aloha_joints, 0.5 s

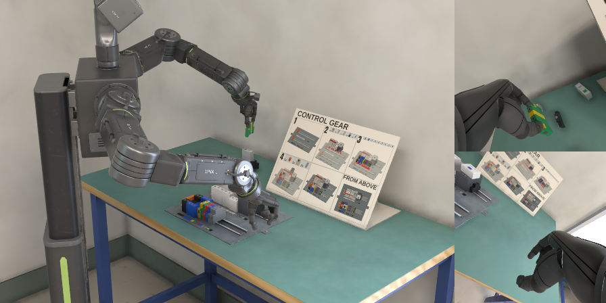R joints 64 89 -85 122 69 -36 15, 430 -329 150, 0 1 -100, 90 43 0, 21, tips 12 16 104, 12 62 105, 5 37 62, -9 34 56, -18 33 50. L joints 106 60 -122 107 55 -80 110, 528 370 192, 0 0 -100, -56 -83 -1, 16, tips 13 -20 104, 12 -59 105, 6 -37 53, -9 -35 47, -18 -35 42. Torso joints 827. Base. Camera 95 -1936 973, 14 92 -35, 99 -15 -1
[1.850, 1.051, -2.136, 1.860, 0.962, -1.394, 1.914, 0.19, 0.013, -0.020, 0.104, 0.012, -0.059, 0.105, 0.006, -0.037, 0.053, -0.009, -0.035, 0.047, -0.018, -0.035, 0.042, 1.120, 1.549, -1.487, 2.121, 1.209, -0.626, 0.254, 0.26, 0.012, 0.016, 0.104, 0.012, 0.062, 0.105, 0.005, 0.037, 0.062, -0.009, 0.034, 0.056, -0.018, 0.033, 0.050, 0.827, 0.000, 0.000, 0.000]

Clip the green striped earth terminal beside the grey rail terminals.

[1.976, 0.587, -2.296, 1.968, 1.138, -1.359, 2.254, 0.00, 0.014, -0.036, 0.100, 0.015, -0.042, 0.101, 0.006, -0.037, 0.052, -0.009, -0.035, 0.047, -0.018, -0.035, 0.043, 1.120, 1.551, -1.487, 2.123, 1.210, -0.625, 0.253, 0.26, 0.012, 0.016, 0.104, 0.012, 0.062, 0.105, 0.005, 0.037, 0.063, -0.009, 0.033, 0.056, -0.017, 0.033, 0.050, 0.827, 0.000, 0.000, 0.000]
